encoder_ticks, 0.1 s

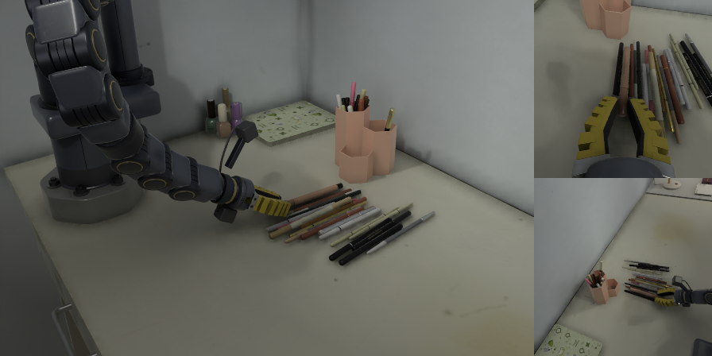R joints -8 25 21 34 91 13 -43, 227 221 24, 0 85 -52, 100 0 0, 9. Camera 913 -201 501, -76 45 -47, 53 85 -4
1954,2330,2284,2440,3083,2193,1561,9

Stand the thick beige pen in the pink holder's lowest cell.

1970,2320,2289,2448,3086,2182,1551,8
